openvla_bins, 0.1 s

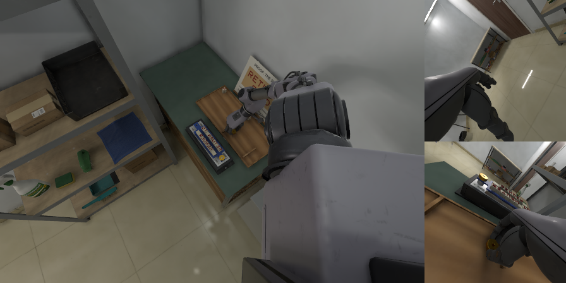R 119 -58 1063, 0 41 91, -91 39 -18, 21, tips 15 28 124, 22 64 125, 5 63 125, -11 40 63, -27 38 57. L -150 629 615, -3 69 72, 96 -18 22, 96, tips 15 12 123, 26 -105 124, 5 -106 125, -16 -106 122, -40 -102 103. Base. Head -83 66. Camera 1750, 0 -41 -91

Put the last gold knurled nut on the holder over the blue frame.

125 123 119 128 127 125 17 128 129 128 128 128 128 128 128 128 128 128 128 128 128 127 128 128 128 128 128 128 255 128 128 128 128 128 128 128 128 128 128 128 128 128 128 128 128 128 128 128 128
